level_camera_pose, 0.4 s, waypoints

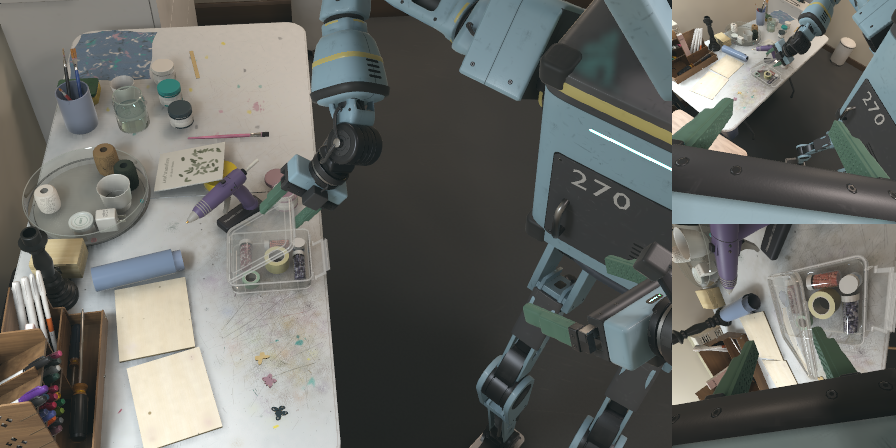R -100 1047 939, -62 78 -4, 78 62 7, 62. L 259 677 496, -46 52 72, 84 0 54, 110. Camera 1201, 0 75 66, 100 0 0
R475762485438578496578562507062 L565669374454552572584500554110

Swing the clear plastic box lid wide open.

R455750483447585497584553508062
